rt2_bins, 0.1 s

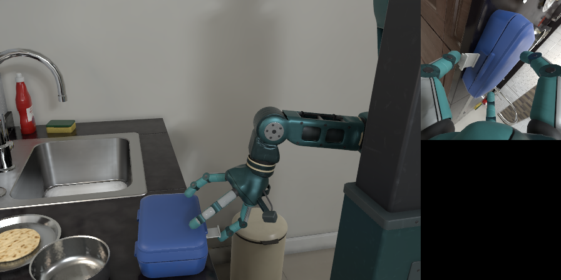R 129 306 69, 7 77 -64, 6 63 77, 119, tips 0 -69 152, 58 34 153, -58 34 153. Camera -542 452 525, 90 -21 -38, -22 -97 2

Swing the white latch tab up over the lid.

0 128 129 133 128 128 128 50 128 128 128 128 128 128 128 128 128
